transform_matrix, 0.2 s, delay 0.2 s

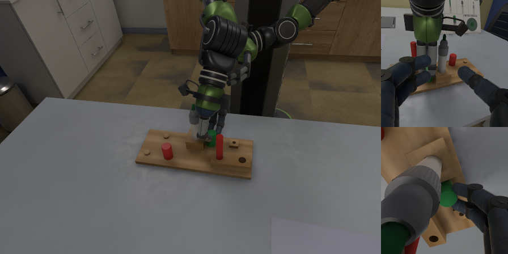R 578 19 58, 0 0 -100, -100 8 0, 14, tips 0 -15 144, 12 18 147, -12 15 147. L 448 3 149, 97 -18 -16, -18 -98 0, 34, tips 0 26 145, 12 -25 147, -12 -25 147. Base. Camera 978 182 520, -62 -34 -71, -41 91 -8
right matrix: -0.085 -0.996 0.000 0.578 -0.996 0.085 0.002 0.019 -0.002 0.000 -1.000 0.058; gripper: 0.014; thumb: 0.000 -0.015 0.144; index: 0.012 0.018 0.147; middle: -0.012 0.015 0.147
left matrix: 0.155 -0.179 0.972 0.448 -0.028 -0.984 -0.177 0.003 0.988 0.000 -0.157 0.149; gripper: 0.034; thumb: 0.000 0.026 0.145; index: 0.012 -0.025 0.147; middle: -0.012 -0.025 0.147
base: 0.000 0.000 0.000

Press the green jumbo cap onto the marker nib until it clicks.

right matrix: -0.093 -0.996 -0.011 0.578 -0.996 0.093 -0.002 0.019 0.003 0.011 -1.000 0.141; gripper: 0.001; thumb: 0.000 0.015 0.127; index: 0.012 -0.010 0.134; middle: -0.012 -0.012 0.133
left matrix: 0.155 -0.179 0.972 0.448 -0.029 -0.984 -0.177 0.003 0.988 -0.001 -0.157 0.149; index: 0.012 -0.026 0.146
